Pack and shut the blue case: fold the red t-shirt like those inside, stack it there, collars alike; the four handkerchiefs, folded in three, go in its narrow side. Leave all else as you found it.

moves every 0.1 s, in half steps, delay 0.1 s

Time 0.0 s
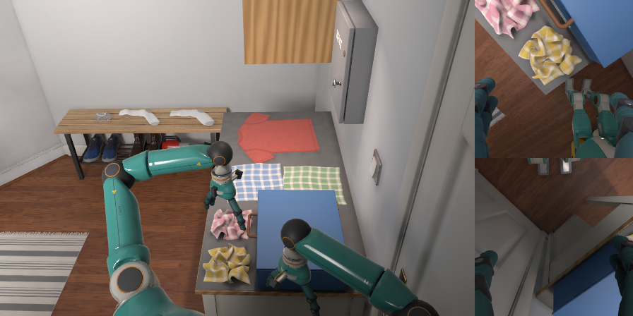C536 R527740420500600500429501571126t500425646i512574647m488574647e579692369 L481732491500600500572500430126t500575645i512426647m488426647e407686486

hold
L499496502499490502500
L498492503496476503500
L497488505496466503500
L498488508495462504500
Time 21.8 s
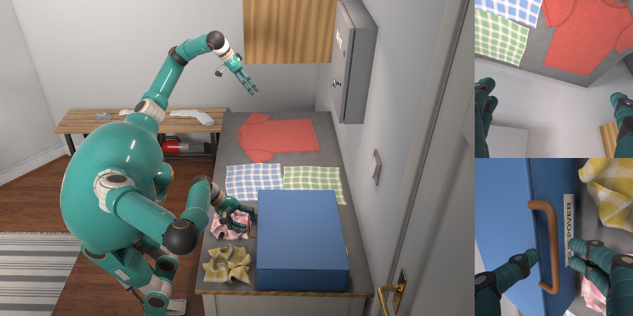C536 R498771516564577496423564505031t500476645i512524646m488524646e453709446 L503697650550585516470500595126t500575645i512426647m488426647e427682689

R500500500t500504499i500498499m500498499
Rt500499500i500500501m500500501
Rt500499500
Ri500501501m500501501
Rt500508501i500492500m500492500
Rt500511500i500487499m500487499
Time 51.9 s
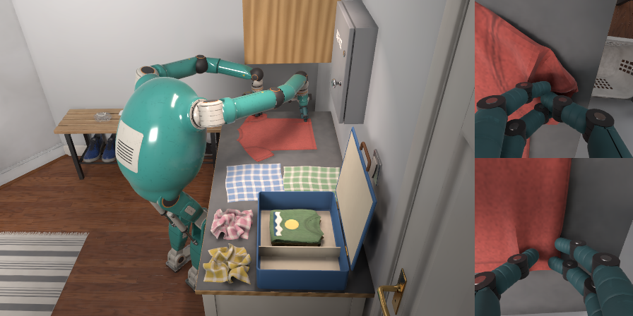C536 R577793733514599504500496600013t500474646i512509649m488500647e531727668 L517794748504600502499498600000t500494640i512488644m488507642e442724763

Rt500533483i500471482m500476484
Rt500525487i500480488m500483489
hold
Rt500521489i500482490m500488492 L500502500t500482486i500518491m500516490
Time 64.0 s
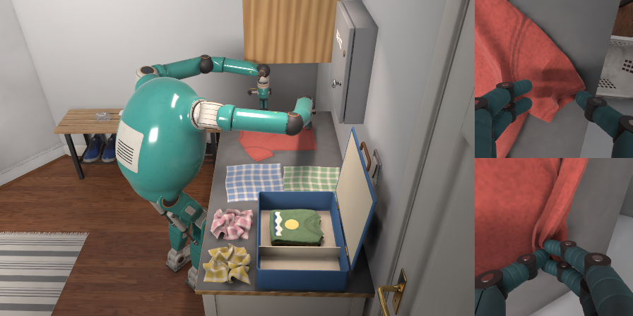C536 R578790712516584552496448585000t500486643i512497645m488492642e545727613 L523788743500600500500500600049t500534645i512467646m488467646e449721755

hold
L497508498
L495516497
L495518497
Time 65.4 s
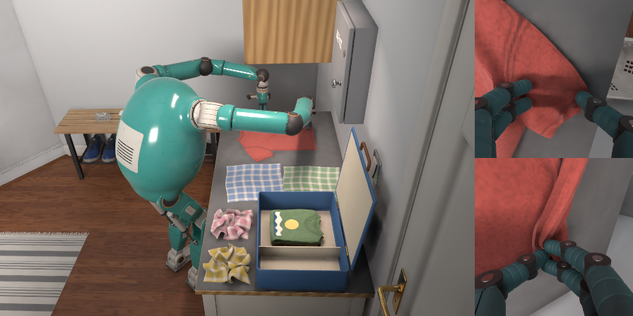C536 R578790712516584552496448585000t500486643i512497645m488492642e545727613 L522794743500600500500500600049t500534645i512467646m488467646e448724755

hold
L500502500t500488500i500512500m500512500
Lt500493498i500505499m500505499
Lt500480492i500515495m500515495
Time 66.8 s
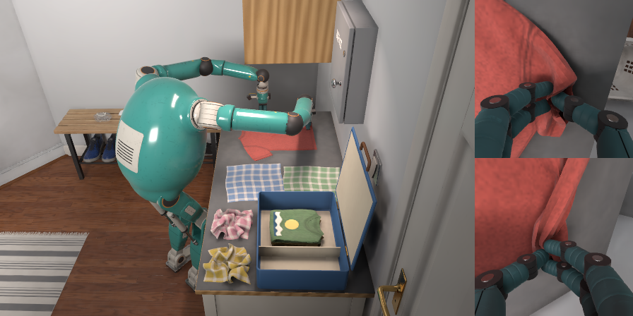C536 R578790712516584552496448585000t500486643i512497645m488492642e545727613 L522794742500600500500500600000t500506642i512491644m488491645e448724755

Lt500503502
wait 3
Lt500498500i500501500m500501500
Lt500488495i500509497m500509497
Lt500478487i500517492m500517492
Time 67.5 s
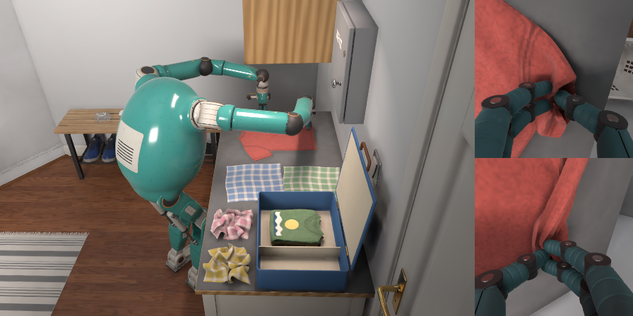C536 R578790712516584552496448585000t500486643i512497645m488492642e545727613 L522794742500600500500500600001t500509644i512491646m488490646e448724755

Lt500472481i500523488m500523488
Lm500523488
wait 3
L498490495502500501500
L496482491504500500500
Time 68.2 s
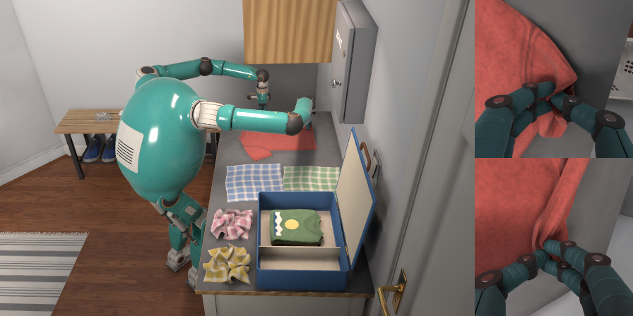C536 R578790712516584552496448585000t500486643i512497645m488492642e545727613 L522794742500600500500500600000t500505643i512494645m488493645e448724755

L496476491504500500500
L494476490504500500500
L494476490504500500500
L494478490504500500500
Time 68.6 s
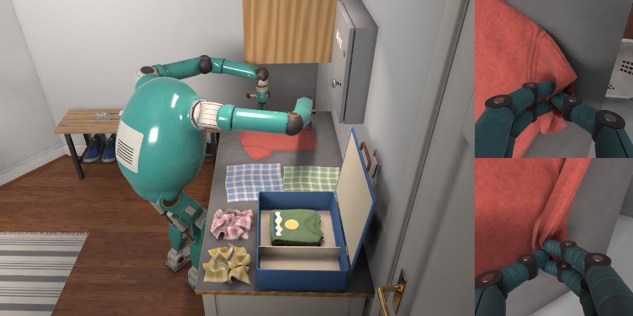C536 R578790713516584552496448585000t500486643i512497645m488492642e545727613 L521790740500600503500497600000t500505643i512494645m488493645e448721756

L496478491504500500500
L496478491504500500500
L497486494
L499496497
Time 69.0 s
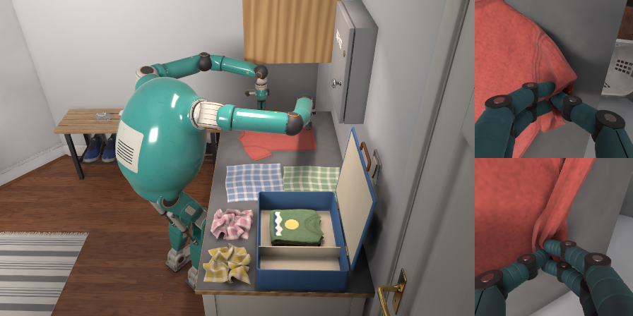C536 R578790712516584552496448585000t500486643i512497645m488492642e545727613 L520785738500600507500493600000t500505643i512494645m488493645e448718756

hold
hold
L494492483505500498500
R501498498 L484484466511500497500
R503496499 L482478458511500497500
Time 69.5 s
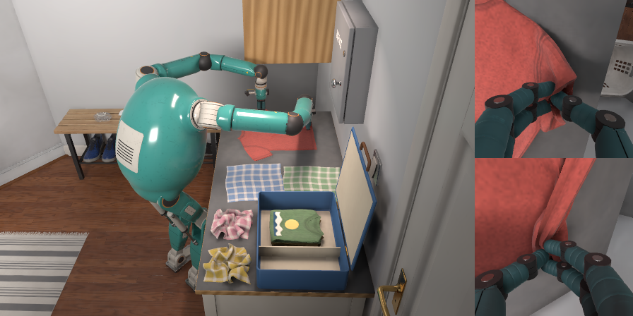C536 R578790713516584552496448585000t500486643i512497645m488492642e545727613 L519784737501600508500492600000t500505643i512494645m488493645e448717756

R503496499 L482480458511500497500
R502496501 L486486456514500499500
R501496498503500499500 L491490454516500500500
R500496496 L492492452516500500500
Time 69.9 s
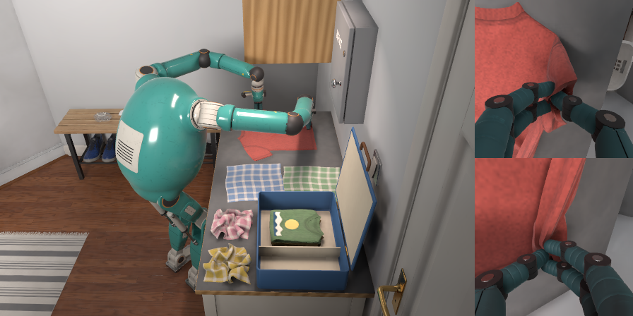C536 R578789712516584552496448585000t500486643i512497645m488492642e545727613 L516780728503598517500483598000t500505643i512494644m488493645e449713755

R500498496503500499500 L492494452516500500500
R499498497503500499500 L493502455516500500500
R500500496504500500500 L496510454519500499500
R501502494504500500500 L496514454519500499500
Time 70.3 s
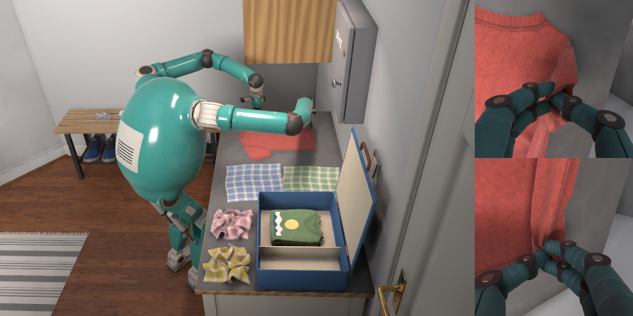C536 R578789712517583554495446584000t500486643i512497645m488492642e545726611 L514779718504596529500471596000t500505643i512495644m488493645e454711747

R501502494504498500500 L497516457519500499500
R500502496505498498500 L497520460517500498500
R500504496505500498500 L499524465517498498500
R499504493504500500500 L499524465516498500500
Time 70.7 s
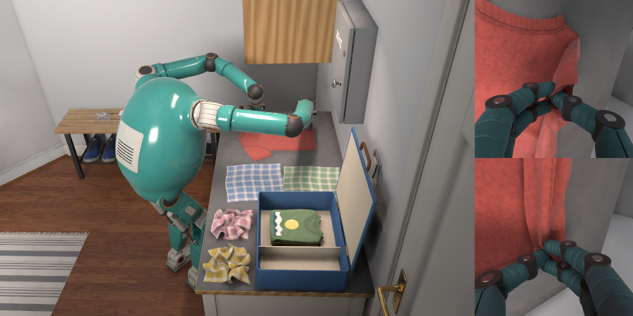C536 R578789711517581557494443582000t500486643i512497645m488492642e544727609 L513782709505591542499458591000t500505643i512495644m488493645e459712736

R499504493504500500500 L500524468516500500500
R499506493504500500500 L500526468517502498500
R501508494504500500500 L499528472517500498500
R500506496 L501518482512500500500
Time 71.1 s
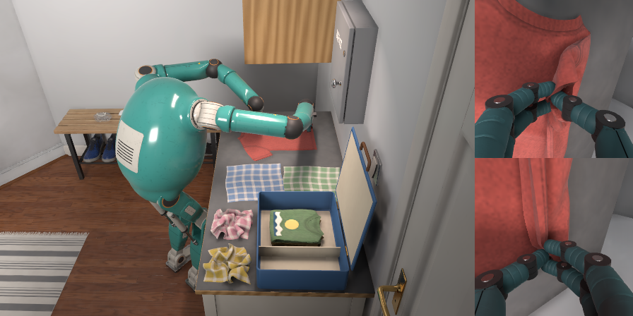C536 R578790709517579560494440580000t500486643i512497645m488492642e544727606 L513788702505585553499447585000t500505643i512495644m488493645e463715725

hold
hold
hold
hold
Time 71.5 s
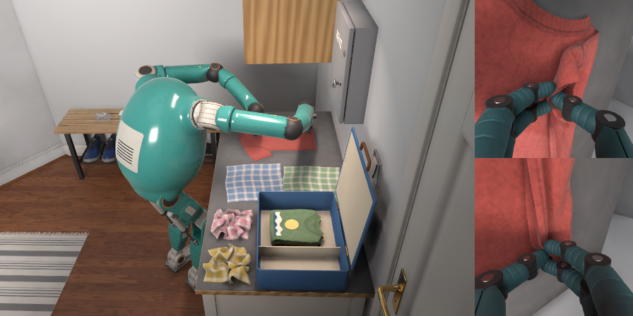C536 R578791709517578560494440580000t500486643i512497645m488492642e544728605 L513790700505582557498443582000t500505643i512495644m488493645e464717720

R501500498 L498502495
R500502496 L499502490
R501502494 L498504487
R501502494 L498504487
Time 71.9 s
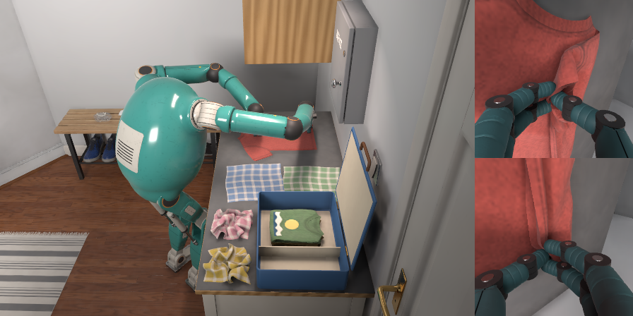C536 R578791708517578560494440580000t500486643i512497645m488492642e544728605 L513790699505582557499443582000t500505643i512495644m488493645e464717720

R499502493 L498504487
R499502493 L500502488
L499502493
L499500497
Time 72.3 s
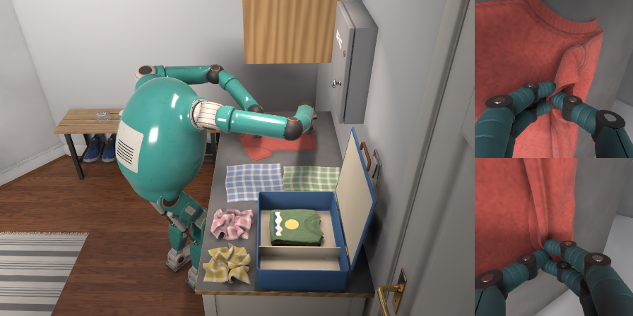C536 R578791707517578560494440580000t500486643i512497645m488492642e543727604 L513791696505582557499443582000t500505643i512495644m488493645e464718717

hold
hold
R501498498t500506498i500495497m500501500 L499498497t500478486i500516491m500518491
R500494496t500496500i500511501m500517503 L500494496t500497496i500499498m500501498
R500492496t500484502i500524501m500533504 L500492496t500520502i500480502m500481502
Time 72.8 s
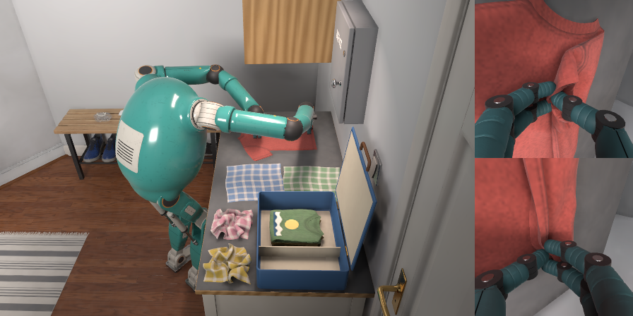C536 R578791707517578560494440580000t500486643i512498645m488493643e543727604 L513791696505582557499443582000t500506643i512495644m488493645e464718717

R500494496t500480503i500529502m500537504 L500494496t500528503i500473502m500474502
R500494496t500484502i500528501m500528502 L500494496t500529503i500473502m500475502
R500494496i500517500m500515500 L500494496t500515501i500486501m500487501
R500496496t500494501i500509500 L501494494t500505500m500495500
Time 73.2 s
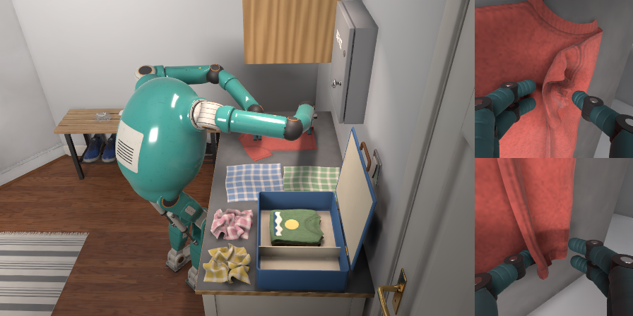C536 R578789706517578560494440579042t500469645i512528647m488529647e543726603 L513789695505582557499443582047t500533646i512469646m488469647e464717717

R500496496t500495500i500503500 L501494494m500499500
R501494494 L500492496t500499500
R499494493 L500492496
R498492495 L500494496i500501500
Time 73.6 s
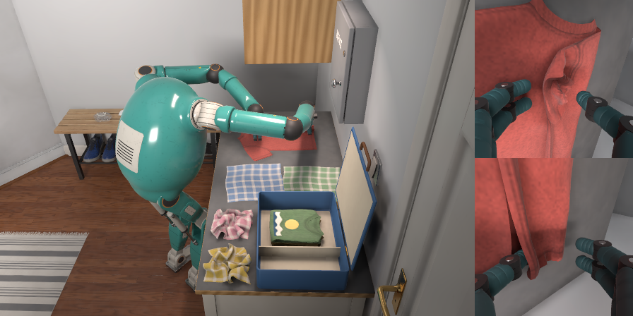C536 R578788704517578560494440580051t500464645i512533647m488533647e543725602 L513788693505582557499443582051t500535646i512466647m488467647e464717716

R499492497t500501500 L500494496
R502492497496500500500t500502500 L500492496496500500500
R500490496493500501500 L500490496494500499500
R500490496491500500500 L500490496493500501500
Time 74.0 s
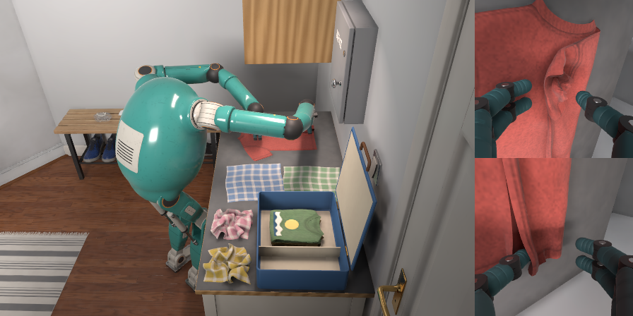C536 R578786704517579559494441581051t500465645i512533647m488533647e543724601 L513786692505583556498444583050t500534646i512467647m488467647e464716716

R500490496491500500500 L498490495493500501500
R500490496490500501500 L500490496491500500500
R500490496490502501500 L500490496491500500500
R500490496490502501500 L500492496490500501500
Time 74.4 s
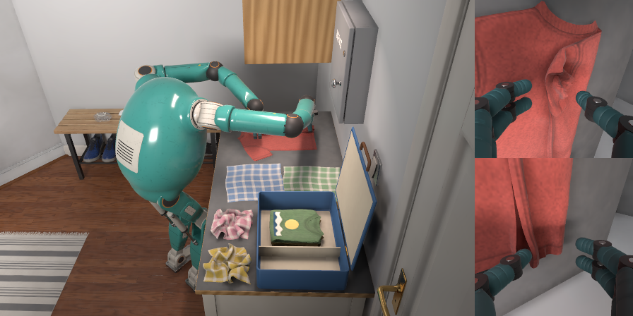C536 R578784702516583553495447585050t500466645i512533647m488533647e543722602 L513784691505586551498449586050t500534646i512467647m488467647e464714718

R498492495491500500500 L500492496493500501500
R499496497 L499494497
hold
L500500500499500502500
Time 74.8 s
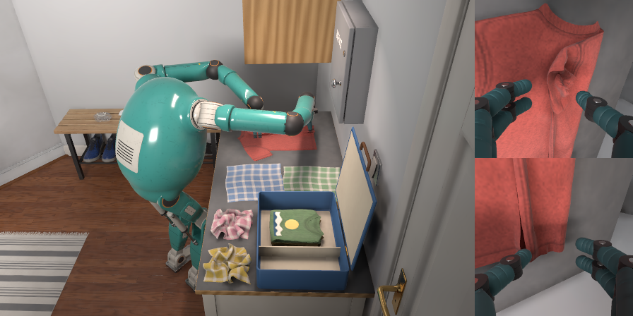C536 R578783701517585549495451587050t500466645i512533647m488533647e544721603 L513782690505588547499453588050t500534646i512467647m488467647e464713720

hold
hold
R498492492492502502500 L502500513487500499500
R495484484485502503500 L504502525474502502500
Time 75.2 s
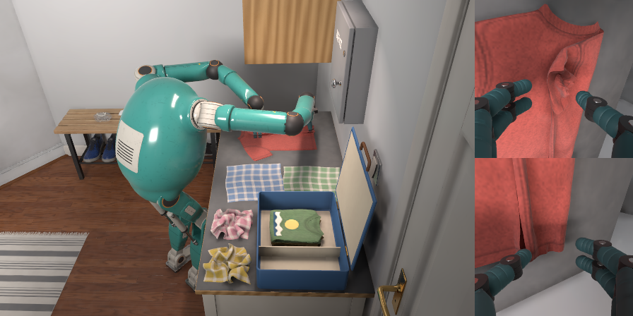C536 R578783701517586549495451587050t500466645i512533647m488533647e544721603 L513783690505589546499454589050t500534646i512467647m488467647e464714720

R495478484483502502500 L505504532467502502500
R494480483483502502500 L504504530467502502500
R494480483483502502500 L504502530467502502500
R495480481481502501500 L506502531466502504500
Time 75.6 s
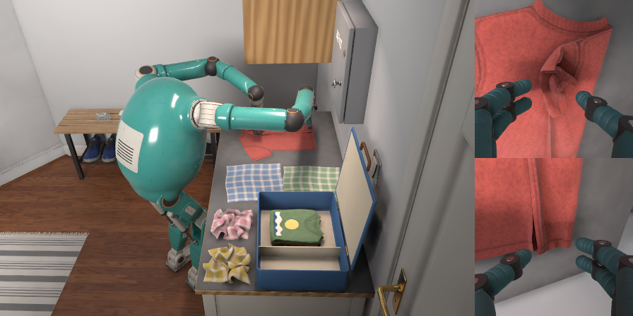C536 R577778697516591537498463593050t500466645i512533647m488533647e544718605 L514783696504597524501476597050t500534646i512467647m488467647e460715734

R494482483481502501500 L506504531467502502500
R494482483483502502500 L505506528469502503500
R494482478485500503500 L503514523471502502500
R494482474487500502500 L502524517475502504500
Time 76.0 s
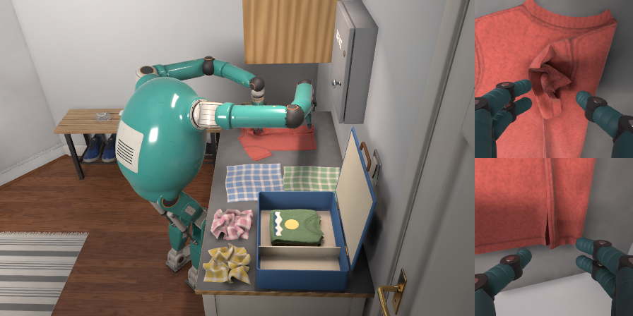C536 R575774693515596525499475597050t500466645i512533647m488533647e544715607 L515784702502600500503500600050t500534646i512467647m488467647e454720746

R492482473487500502500 L501530514477500503500
R494484474489502503500 L501528510477500503500
R496488479491502504500 L499516493
R497492485494500503500 L499506472
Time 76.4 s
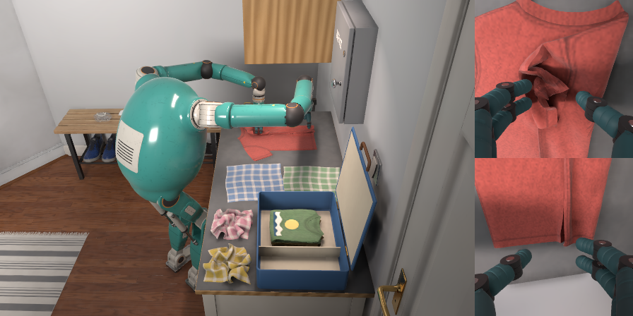C536 R574771687514598517500483599050t500466645i512533647m488533647e544713606 L515790704499599483503517599050t500534646i512467647m488467647e451727751

R499494486495500502500 L498500462500500500500
R500494484 L497500464
R499494486495500502500 L497500464
R498494487 L498502462
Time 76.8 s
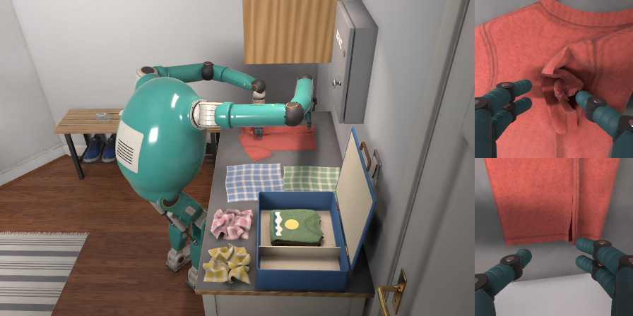C536 R573769684512598513501486599050t500466645i512533647m488533647e544711605 L515790697499598483503517598050t500534646i512467647m488467647e452728749

R498496487495500502500 L498500462
R499496486 L498500467
R498496492497500501500 L497500480
L499500493
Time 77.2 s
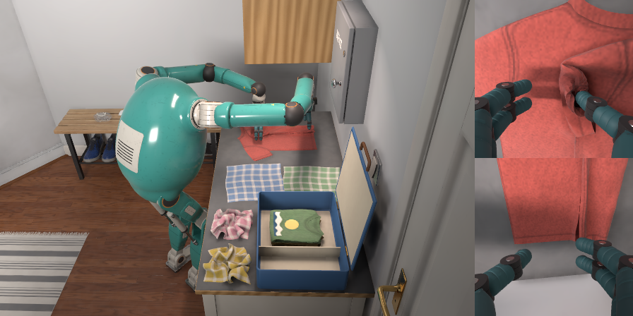C536 R573768681511599510501490599050t500466645i512533647m488533647e544710604 L514790689499598483503517598050t500534646i512467647m488467647e454728745

hold
hold
hold
R499498493497500501500 L498498487
R496496486 L496498475
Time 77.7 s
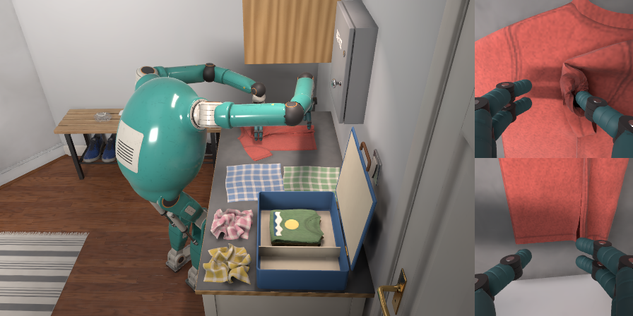C536 R573768681511599510501490600050t500466645i512533647m488533647e544710604 L514790689499598483503517598050t500534646i512467647m488467647e455728744

R495494484496500500500 L497498469
R495494484496500500500 L497498469
R494494485 L496496475
R493494487e495484488 L495494484
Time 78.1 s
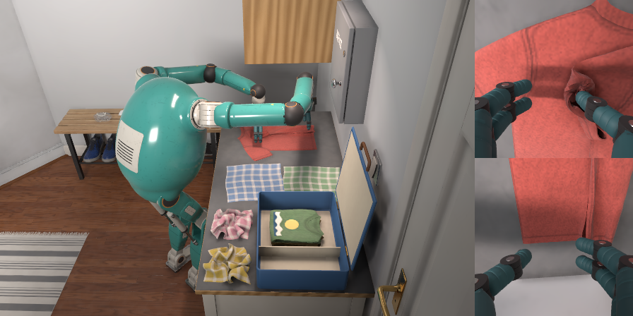C536 R572767678511599507501493600050t500466645i512533647m488533647e543709603 L513790683499598483503517598050t500534646i512467647m488467647e456728741

R495494488e495486488 L498492487
R495492488 L498490487
R492496489 L497484489504500500500
R495496488 L496476491510500499500
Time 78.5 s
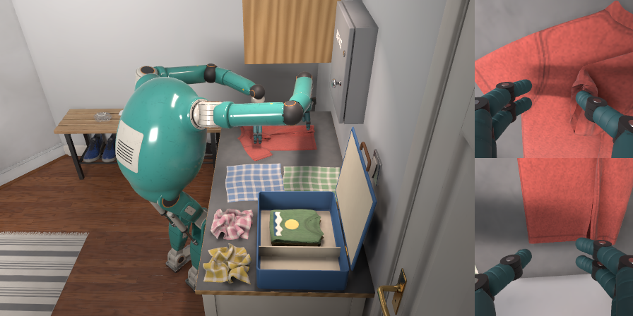C536 R571766675511599507501493600050t500466645i512533647m488533647e542707600 L513788680499598483503517598050t500534646i512467647m488467647e457727740

R497494489 L498472492513500498500
R497494489 L497470494512500500500
R495494493497500501500 L494460494509500500500
R496496495494500503500 L490452494509500500500
